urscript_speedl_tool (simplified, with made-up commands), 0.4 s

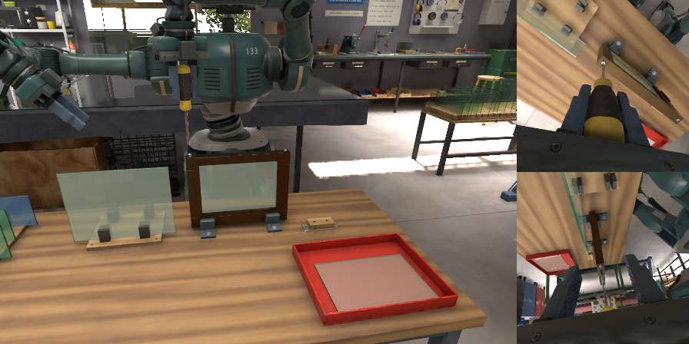R -401 202 728, 62 76 21, -31 0 95, 53. L -170 147 769, -1 100 0, 82 1 57, 29. Base. Camera 1279, 0 41 91, 100 -1 0

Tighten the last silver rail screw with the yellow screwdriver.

right: speedl(in_tool([0.000, 0.000, 0.000, 0.00, 0.00, 0.00]), a=5)
right: rq_move(133)
left: speedl(in_tool([0.003, 0.002, 0.001, 0.02, -0.01, -1.10]), a=5)
left: rq_move(252)
set_base([0.000, 0.000, 0.000])
